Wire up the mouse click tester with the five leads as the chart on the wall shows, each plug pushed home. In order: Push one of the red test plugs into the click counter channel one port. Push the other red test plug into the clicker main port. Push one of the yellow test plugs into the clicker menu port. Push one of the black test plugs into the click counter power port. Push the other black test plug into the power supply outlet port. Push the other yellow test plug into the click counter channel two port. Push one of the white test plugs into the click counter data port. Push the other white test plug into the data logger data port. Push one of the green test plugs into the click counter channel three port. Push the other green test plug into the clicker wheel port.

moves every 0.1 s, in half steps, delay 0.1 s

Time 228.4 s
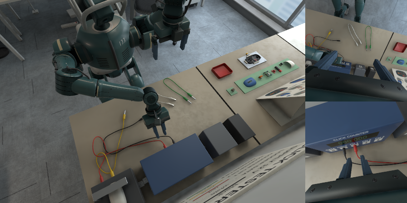C560 R506683305524584452410500456027e420614332 L515613367500600500589500545110e531582435

R375460501505500503500
R374464497505500503500
R374466495505500503500
R372470493505500503500e371492510
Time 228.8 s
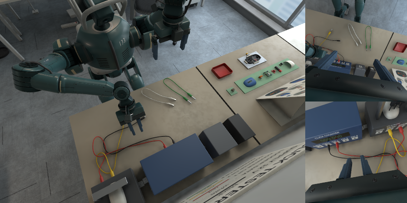C560 R475673305523586455410500455027e386604330 L515613367500600500589500545110e531582435

R372472493505500503500e371500518
R371474492505500503500e372516524
R371478492505500505500e373530530
R371480490e377542537
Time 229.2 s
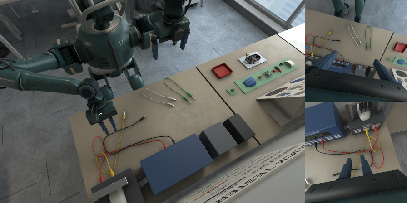C560 R451667304522587457411501455027e364605333 L515613367500600500589500545110e531582435

R371482490505500503500e382558542
R371488490e390584541
R377494488505502503500
R397506490
